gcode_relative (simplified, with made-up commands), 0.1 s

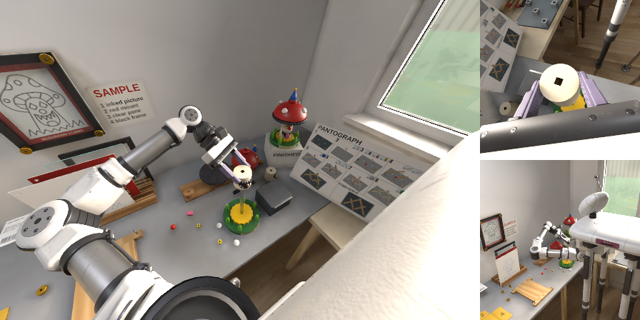R 535 -228 1041, -66 -39 -64, -50 87 -2, 57. Base. Head -31 43. Camera 241 -43 1416, 63 -38 -68, -52 -85 0

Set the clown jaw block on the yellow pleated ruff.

G91 G1 X-0.2 Y-0.2 Z-4.1 A0.0 B0.0 C0.0 S47.5
